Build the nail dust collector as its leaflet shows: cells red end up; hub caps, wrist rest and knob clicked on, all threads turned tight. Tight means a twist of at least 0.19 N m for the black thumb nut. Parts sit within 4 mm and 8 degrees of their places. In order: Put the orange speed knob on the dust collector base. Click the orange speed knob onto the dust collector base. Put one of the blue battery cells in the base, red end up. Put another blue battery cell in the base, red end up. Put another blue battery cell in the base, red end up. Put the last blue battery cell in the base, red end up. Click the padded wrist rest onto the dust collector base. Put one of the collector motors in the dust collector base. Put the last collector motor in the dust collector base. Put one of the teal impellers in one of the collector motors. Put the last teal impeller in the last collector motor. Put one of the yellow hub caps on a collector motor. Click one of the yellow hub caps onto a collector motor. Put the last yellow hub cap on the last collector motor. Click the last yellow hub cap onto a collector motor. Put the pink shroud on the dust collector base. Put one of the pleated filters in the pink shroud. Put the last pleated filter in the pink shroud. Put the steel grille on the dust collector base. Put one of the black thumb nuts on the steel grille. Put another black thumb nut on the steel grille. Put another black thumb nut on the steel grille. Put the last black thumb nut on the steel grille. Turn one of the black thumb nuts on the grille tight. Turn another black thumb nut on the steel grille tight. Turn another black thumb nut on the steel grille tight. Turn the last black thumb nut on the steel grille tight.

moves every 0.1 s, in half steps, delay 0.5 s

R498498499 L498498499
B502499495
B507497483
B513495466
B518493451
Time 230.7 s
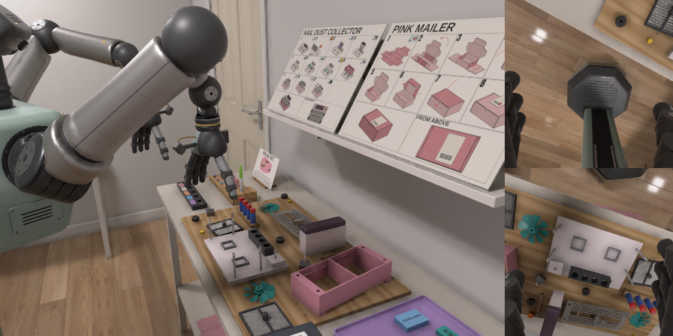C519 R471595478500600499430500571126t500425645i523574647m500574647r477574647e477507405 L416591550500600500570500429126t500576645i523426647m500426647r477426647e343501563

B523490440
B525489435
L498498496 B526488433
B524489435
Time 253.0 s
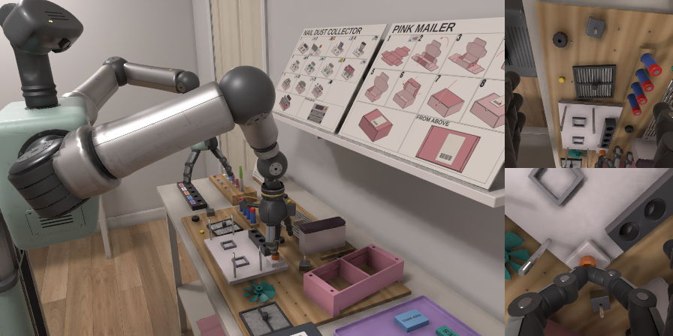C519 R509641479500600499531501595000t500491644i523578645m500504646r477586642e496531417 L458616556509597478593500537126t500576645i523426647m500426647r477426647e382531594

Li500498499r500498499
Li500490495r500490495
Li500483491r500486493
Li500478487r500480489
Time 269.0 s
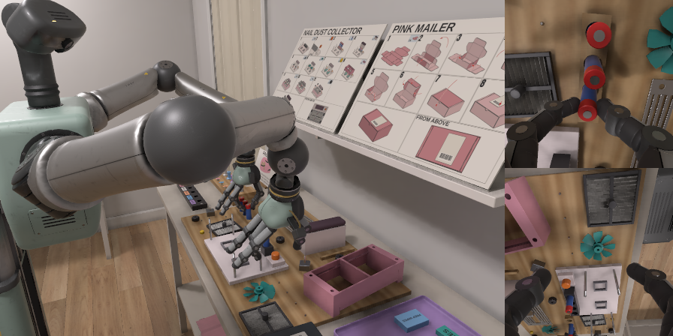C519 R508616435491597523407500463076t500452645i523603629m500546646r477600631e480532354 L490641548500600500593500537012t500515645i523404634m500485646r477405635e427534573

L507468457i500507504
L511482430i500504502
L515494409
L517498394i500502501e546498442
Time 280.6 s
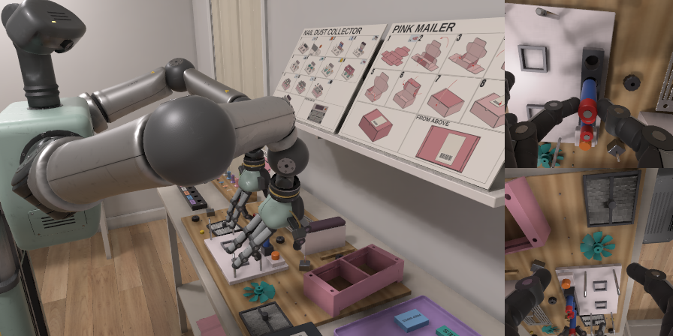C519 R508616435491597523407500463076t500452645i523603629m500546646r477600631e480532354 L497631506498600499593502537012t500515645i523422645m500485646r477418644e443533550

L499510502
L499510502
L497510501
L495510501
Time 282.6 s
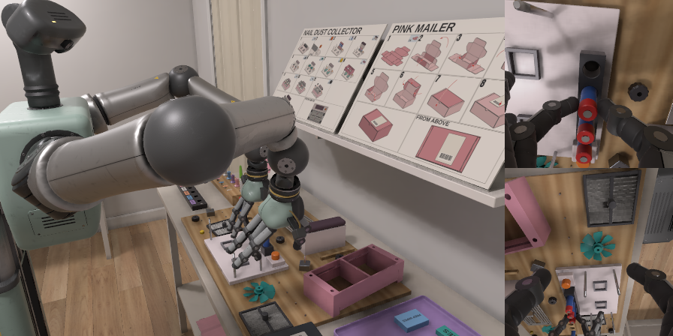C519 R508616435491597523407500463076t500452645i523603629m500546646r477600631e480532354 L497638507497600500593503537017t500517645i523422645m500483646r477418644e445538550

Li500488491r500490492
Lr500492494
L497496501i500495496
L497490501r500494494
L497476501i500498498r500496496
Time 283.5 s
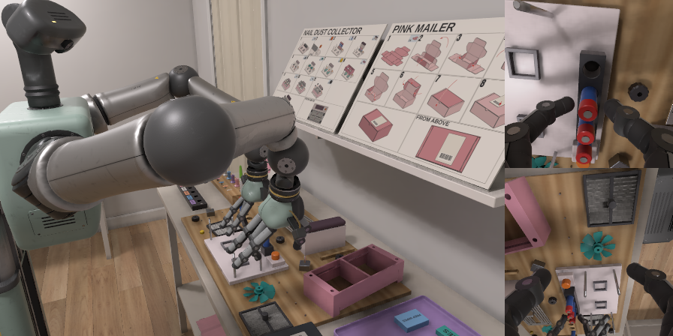C519 R508616435491597523407500463076t500452645i523603629m500546646r477600631e480532354 L497638506497600500593503537028t500524645i523399631m500478646r477402633e445537550

L476494595e460488560
L472504614499500497500e450492568
L471504620r500496496
L468504621501500498500
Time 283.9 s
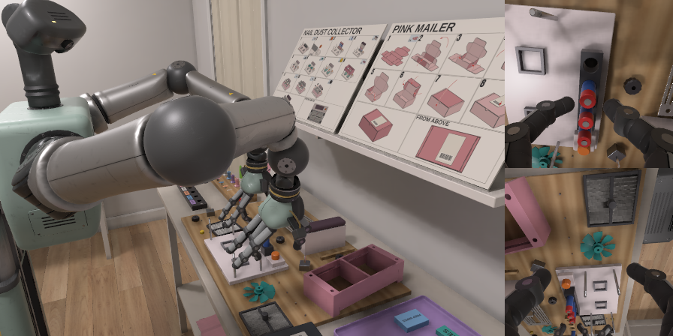C519 R508616435491597523407500463076t500452645i523603629m500546646r477600631e480532354 L497630508497600500593503537028t500524645i523398629m500478646r477402633e442532552

L470502622501500498500
L470504617501500498500
L470504613501500498500r500496496
L478510584501500498500e468504527
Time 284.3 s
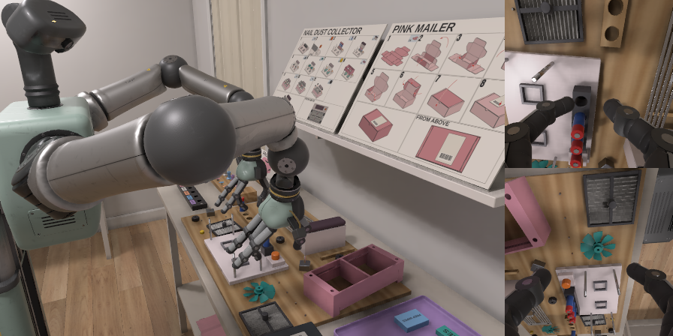C519 R508616435491597523407500463076t500452645i523603629m500546646r477600631e480532354 L492629529498600499593502537028t500524645i523398629m500478646r477402633e431531567

L486516550
L495514520
Lr500496496
hold
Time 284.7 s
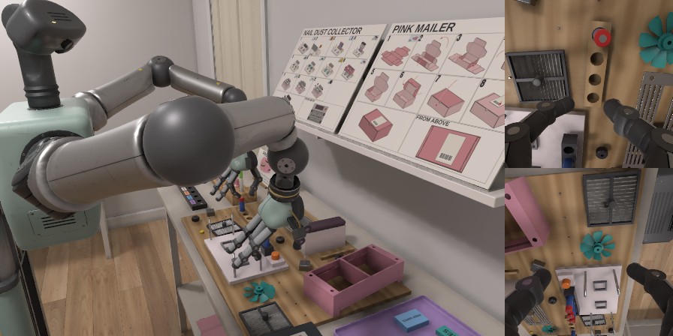C519 R508616435491597523407500463076t500452645i523603629m500546646r477600631e480532353 L486630555499600499593501537028t500524645i523398629m500478646r477402633e419532579

hold
L497510498m500499500
L498522496r500496496
L498528496
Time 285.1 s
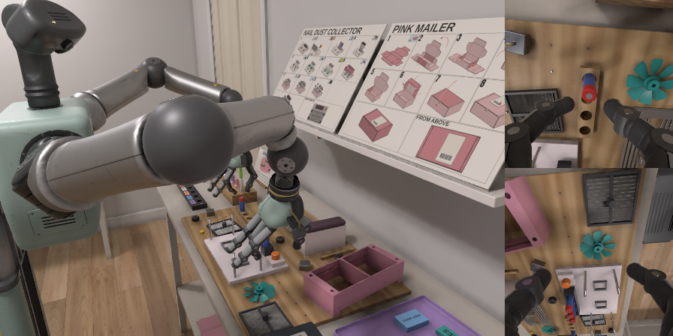C519 R508616435491597523407500463076t500452645i523603629m500546646r477600631e480532353 L484633565500600499593500537028t500524645i523398629m500478646r477402633e416533581

L497526498
L497522498
L497520501r500496497
L497512501
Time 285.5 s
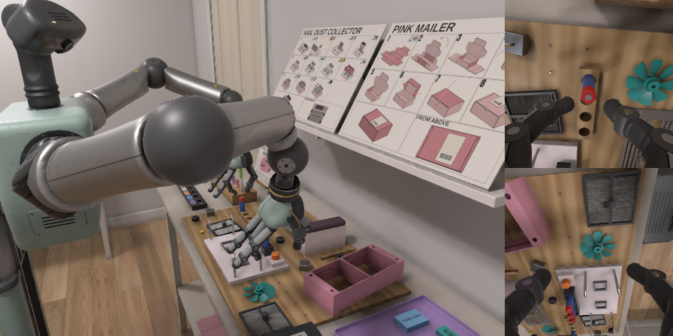C519 R508616435491597523407500463076t500452645i523603629m500546646r477600631e480532354 L484635564500600500593500537029t500524645i523398629m500478646r477403634e417534581

hold
Lr500496496
hold
Lt500499500m500501500
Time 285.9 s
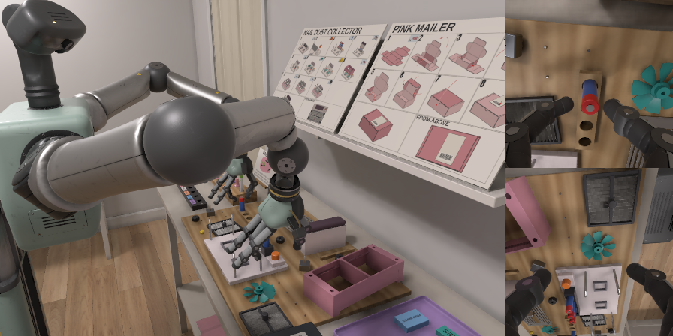C519 R508616435491597523407500463076t500452645i523603629m500546646r477600631e480532354 L484640564500600500593500537029t500524645i523398629m500477646r477403634e418537581

Lt500495500m500504500
hold
Lm500504500
Lt500495500m500504500
Lt500495500m500504500
Lm500504500
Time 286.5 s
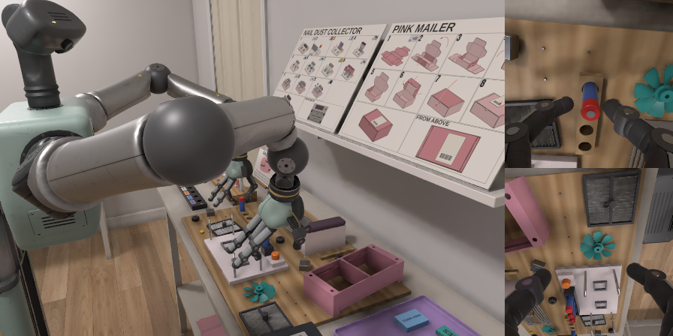C519 R508616435491597523407500463076t500452645i523603629m500546646r477600631e480532353 L484641564500600500593500537029t500524645i523398629m500477646r477402633e418537581

Lt500495500m500504500
Lt500499500m500501500
Lt500495498i500501502m500508497r500497497
Lt500491496i500504503m500515494r500501500
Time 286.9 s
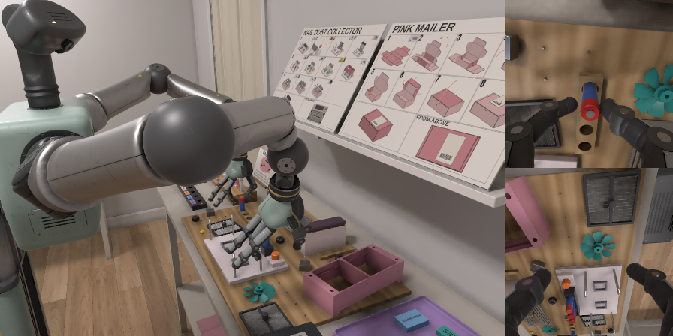C519 R508616435491597523407500463076t500452645i523603629m500546646r477600631e480532354 L484641564500600500593500537019t500519645i523398629m500482646r477402633e418537581

Lt500488495i500506505m500519492r500503503
L498496499i500506505r500505504
L498480499t500488495i500506505m500519492r500504503
L498464499i500506505m500518492r500504503
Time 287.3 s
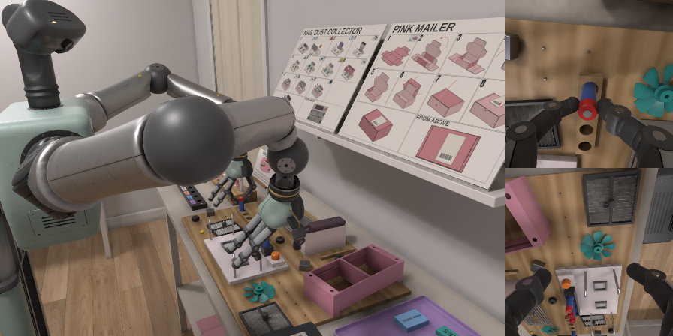C519 R508616435491597523407500463076t500452645i523603629m500546646r477600631e480532354 L484641564500600500593500537015t500516645i523397629m500484647r477402633e418537581

L499458490i500507505r500504502
L502462478i500507504
L509472450i500507504r500501501
L513484419i500507504r500505503e535488469
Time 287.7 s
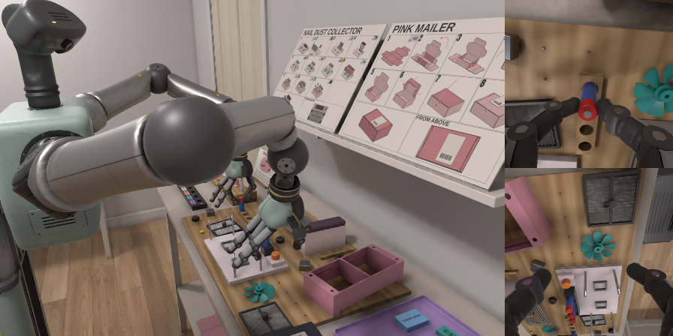C519 R508616435491597523407500463076t500452645i523603629m500546646r477600631e480532354 L484640564500600500593500537012t500515645i523404634m500485646r477407637e418537581

L516490398i500507504r500506504e546490458
L519488390i500507504r500504502e552494452
L519488386i500507503r500502501e553496446
L520488388
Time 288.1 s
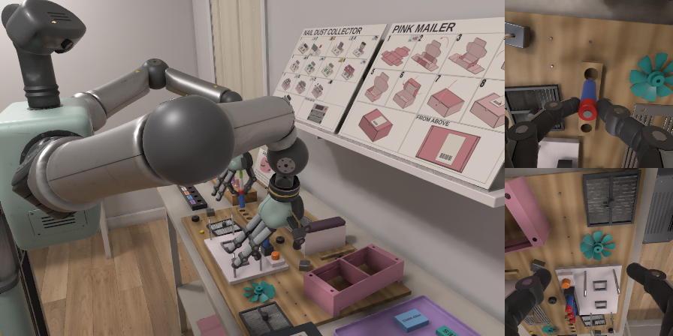C519 R508616435491597523407500463076t500452645i523603629m500546646r477600631e480532354 L485632559500600500593500537012t500515645i523412640m500485646r477411640e419533579

L518490395498500499500r500502501
L516490407
L509498433
L505506461
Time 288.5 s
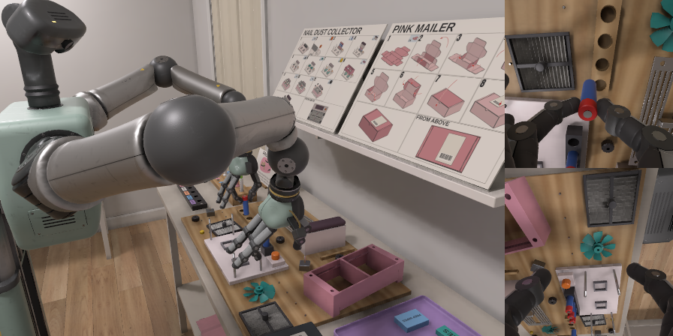C519 R508616435491597523407500463076t500452645i523603629m500546646r477600631e480532354 L489630535500600500593500537012t500515645i523420644m500485646r477416643e429531570

L502506485
hold
Lr500502501
hold
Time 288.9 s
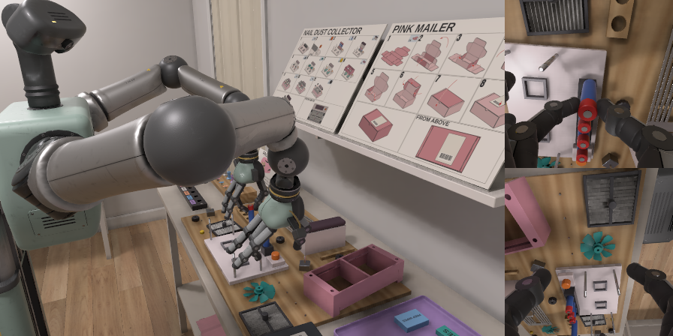C519 R508616435491597523407500463076t500452645i523603629m500546646r477600631e480532354 L493629515500600500593500537012t500515645i523423645m500485646r477417643e438531559

L497500501
L500502500499500502500
L503506502499500506500
L503510502
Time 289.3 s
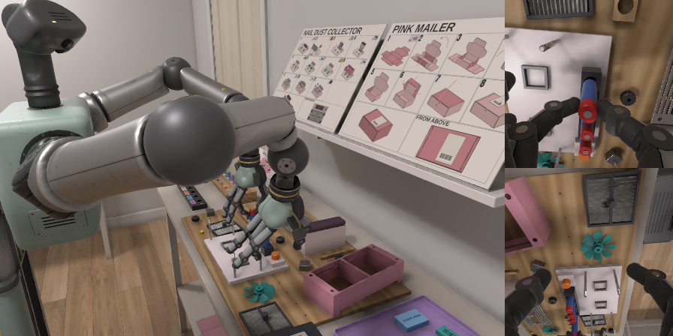C519 R508616435491597523407500463076t500452645i523603629m500546646r477600631e480532354 L494630513500600500593500537012t500515645i523423645m500485646r477418644e439532557

L499510502
L497510501499500502500
L497510501
L497510501500500500500
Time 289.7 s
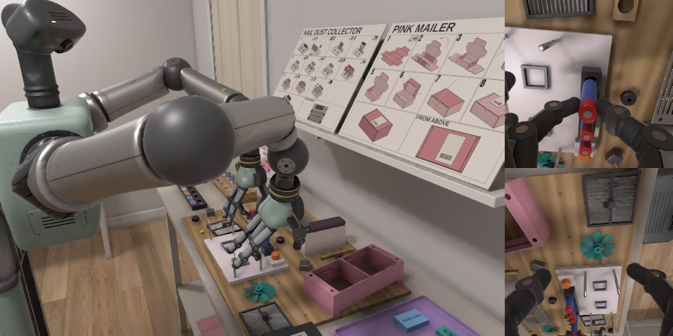C519 R508616435491597523407500463076t500452645i523603629m500546646r477600631e480532354 L494631513498600499593502537012t500515645i523423645m500485646r477419644e440533556

L497510501
L497510501
L497510501
L496510502
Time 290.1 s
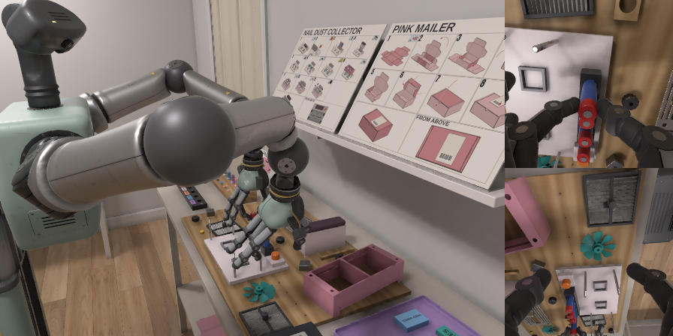C519 R508616435491597523407500463076t500452645i523603629m500546646r477600631e480532354 L495633513496600498593504537012t500515645i523423645m500485646r477419644e441534556

L496510502
L497508501
L497504501
hold
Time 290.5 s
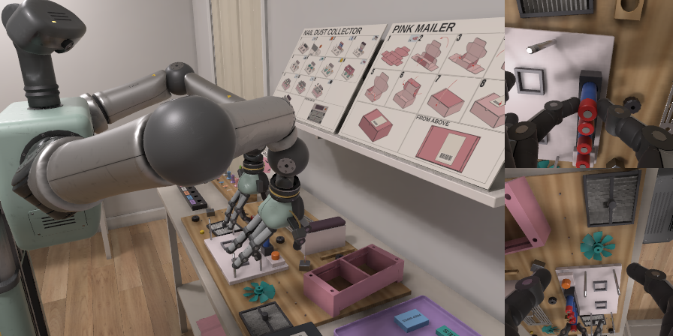C519 R508616435491597523407500463076t500452645i523603629m500546646r477600631e480532354 L495636513496600499593504537012t500515645i523423645m500485646r477419644e441536556

hold
Rt500499500i500499501m500501500r500503497
Rt500493502i500493506m500507502r500496503
Rt500486503i500483512m500514502r500488508
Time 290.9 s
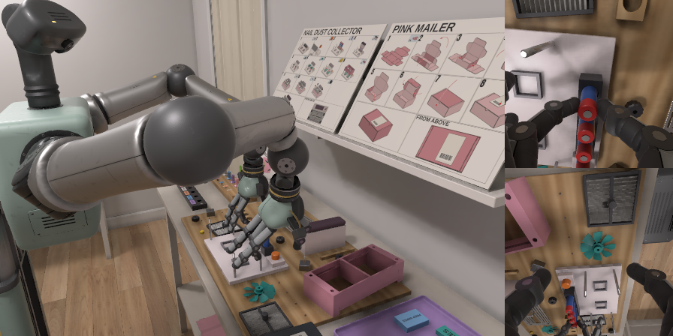C519 R508616435491597523407500463076t500452645i523603629m500546646r477600631e480532354 L495638514496600499593504537012t500515644i523423645m500485646r477419644e442537556

Rt500478502i500475516m500523501r500479513
Rt500479499i500477513m500521499r500484509
Rt500486498m500515498
Rt500491497
hold
